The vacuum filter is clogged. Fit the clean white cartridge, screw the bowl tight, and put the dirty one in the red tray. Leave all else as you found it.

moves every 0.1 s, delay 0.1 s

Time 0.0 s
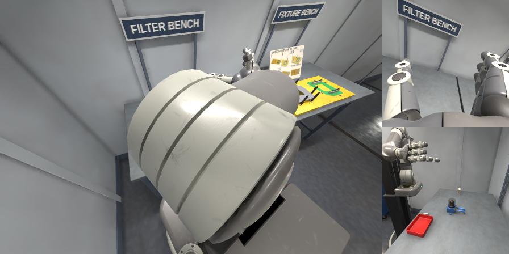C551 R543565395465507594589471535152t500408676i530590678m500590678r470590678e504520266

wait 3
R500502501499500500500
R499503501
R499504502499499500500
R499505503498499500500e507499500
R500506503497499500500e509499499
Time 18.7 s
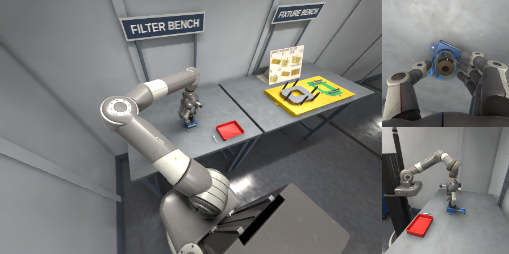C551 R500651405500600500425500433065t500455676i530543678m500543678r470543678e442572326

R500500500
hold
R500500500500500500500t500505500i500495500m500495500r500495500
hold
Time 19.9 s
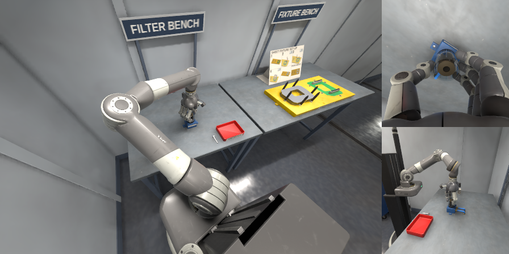C551 R500652406500600500449500414052t500465675i530527675m500540678r470527676e446566325

R499499498500444500500t500519495i500496500m500484497r500496500
R500499498500442500500t500515496i500499501m500486498r500500501
R500499498500442500500t500512498i500502501m500488499r500503501
R501500498500442500500t500509499i500503501m500490499r500504501
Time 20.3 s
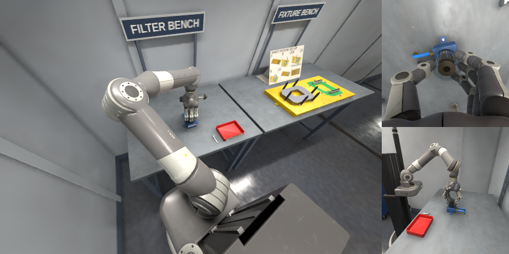C551 R500651406500600499532499405052t500464675i530527677m500540678r470526677e457552323

R502500498501442500500t500506499i500504501m500491499r500504501
R502500498501442500500t500504499i500504501m500492499r500504501
R502500498500441500500t500503499i500504500m500493499r500504500
R502500499500442500500i500503500r500503500
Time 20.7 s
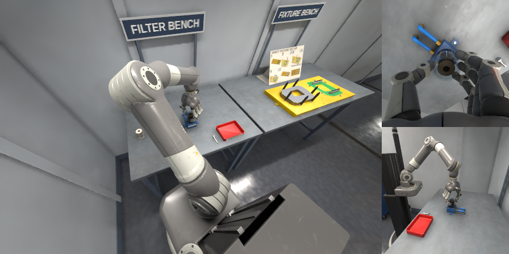C551 R499651406500600500589500454053t500463676i530530678m500539679r470530678e467543321

R502500500500442500500t500506499i500501500m500492499r500501500
R501500500500442500500t500510498i500498500m500491499r500498500
R501500501500442501500t500516496i500495499m500489498r500495499
R501500501500442501500t500517496i500495499m500488498r500495499
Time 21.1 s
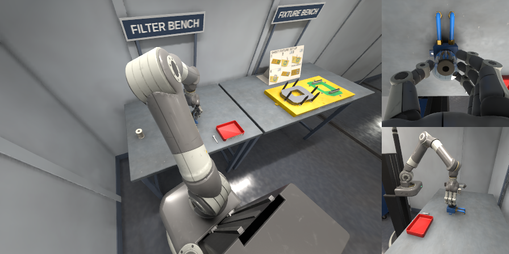C551 R499651405500600499587501550053t500462676i530531677m500538679r470530677e483534321

R502500501500443500500t500515496
R502500501501444500500t500513497i500499500m500490498r500499500
R501500502500445500500t500510498i500502500m500491498r500502500e515496501
R501500502500445500500t500508499i500503501m500492499r500503501
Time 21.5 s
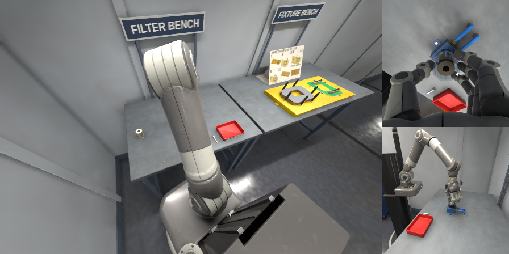C551 R500651405500600500529500596052t500463676i530528677m500539679r470527677e490532321

R501500502500445501500t500507499i500503501m500493499
R501500502500446501500t500508499m500492499
R500500502500447500500
R500500501500448500500
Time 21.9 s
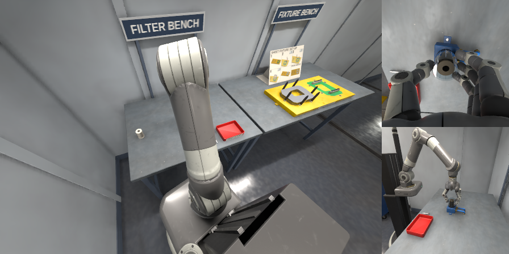C551 R500651405500600500440500580053t500462676i530530678m500538678r470530677e497530321

R500500501500448500500
R500500501500447500500
R499500501500447500500
R499500501500448501500t500507499i500501500m500493499r500501500e507499501
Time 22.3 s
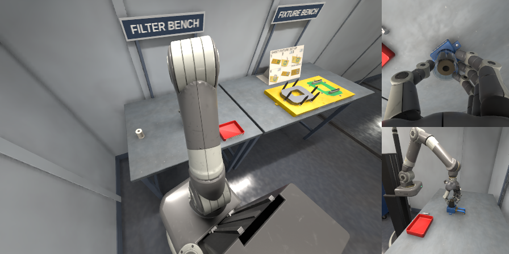C551 R500651405500600500403500523053t500462676i530530678m500539679r470530678e501529322

R499500501500448501500
R499500500500447500500t500506499
R499500500500447500500
R499500500500451500500t500507498m500492498
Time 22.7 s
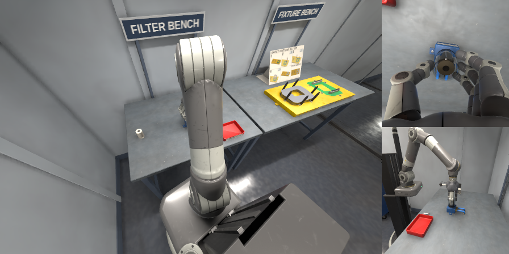C551 R500651405500600500416500446053t500462676i530531678m500539679r470531678e505529322

R500500500500457500500
R500500499500468500500t500508498
R500500499500484501500i500499500m500491499r500499500
Rt500509498m500490498
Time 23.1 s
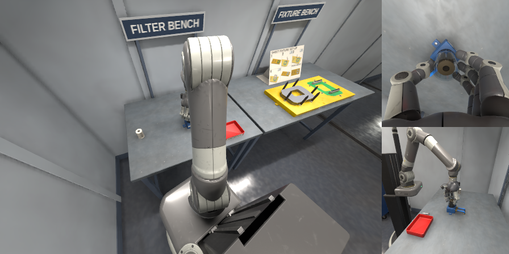C551 R500651406500600500460500409053t500463676i530531678m500539678r470531678e509529322

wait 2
Rt500506499m500494499
Rt500501500m500499500
Rt500499500i500502500m500501500r500502500
R500500499500503500500t500497500i500503500m500503500r500503500
R500500499500514500500t500496500i500505500m500504500r500505500
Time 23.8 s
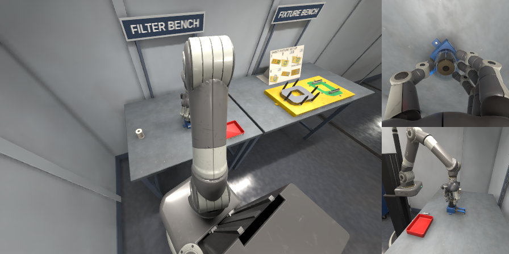C551 R500651405499600500458500409056t500461676i530532678m500540679r470531678e509529322

R500500500499528500500t500494500i500509500m500506500r500509500
R500500500499540499500t500494500i500509500m500503500r500509500
R500500500500548499500t500497500m500500499
R500500500500551500500r500504501
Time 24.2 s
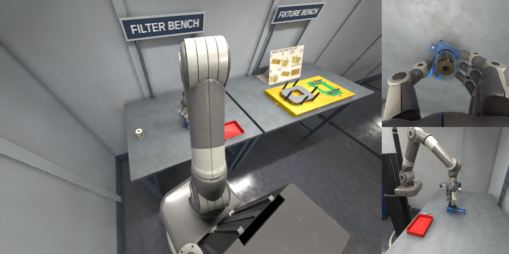C551 R500651405500600500416500446065t500455676i530541678m500544678r470540678e506529322

R500500500500552500500m500498500
R500500501500553500500
R499500500500552500500e487501498
R500500500500552500500
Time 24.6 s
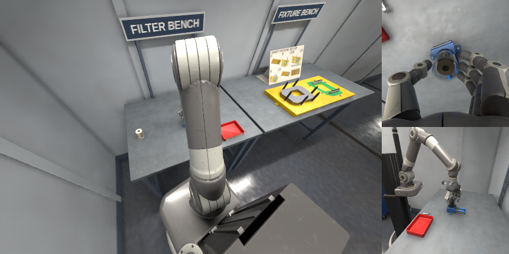C551 R500651405499600500403500523064t500455676i530542678m500543678r470542679e502529322

R500500500500552499500
R501500500500552499500
R500500500500552500500
R500500500500552500500
